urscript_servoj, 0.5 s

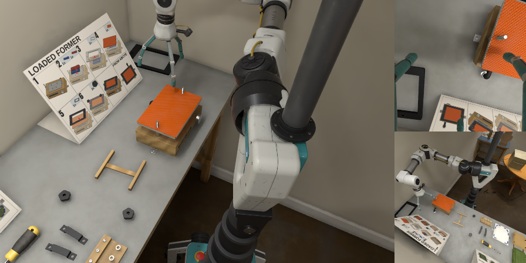R joints 66 108 -69 105 -84 84 123, 313 -556 139, 0 1 -100, 57 82 0, 175, tips 0 -100 198, 87 50 198, -87 50 198. Torso joints 350. Base. Camera 186 442 930, -2 -66 -75, -99 -7 9
servoj([1.1556, 1.8773, -1.2070, 1.8365, -1.4606, 1.4671, 2.1496])
rq_move(0)
set_thumb([0.000, -0.100, 0.198])
set_index([0.087, 0.050, 0.198])
set_middle([-0.087, 0.050, 0.198])
set_torso([0.350])
set_base([0.000, 0.000, 0.0000])

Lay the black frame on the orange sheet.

servoj([1.0890, 1.6938, -1.1522, 1.2674, -1.4904, 1.4858, 2.4595])
set_base([0.000, 0.000, -0.0001])
